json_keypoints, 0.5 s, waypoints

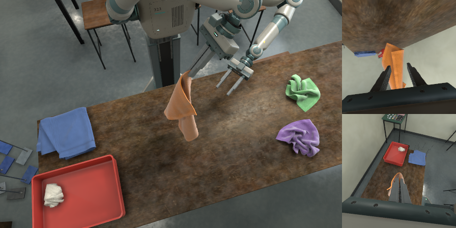R 609 -45 610, 13 -60 -79, -99 -17 -3, 3. L 516 177 224, 51 -82 -24, 85 53 0, 56. Base. Camera 1010 -206 1238, -40 8 -91, 27 96 -4
{"right": {"points": [593.7, 27.0, 704.7, 620.1, -43.5, 610.6, 597.5, -47.4, 610.0]}, "left": {"points": [454.7, 276.2, 253.1, 548.6, 197.6, 223.6, 483.7, 157.2, 223.9]}, "base": [0.0, 0.0, 0.000]}

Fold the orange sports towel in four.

{"right": {"points": [593.7, 27.1, 704.9, 618.6, -43.9, 610.8, 598.9, -47.2, 610.2]}, "left": {"points": [454.4, 276.3, 253.3, 548.4, 197.8, 223.8, 483.5, 157.3, 224.0]}, "base": [0.1, -0.1, 0.000]}
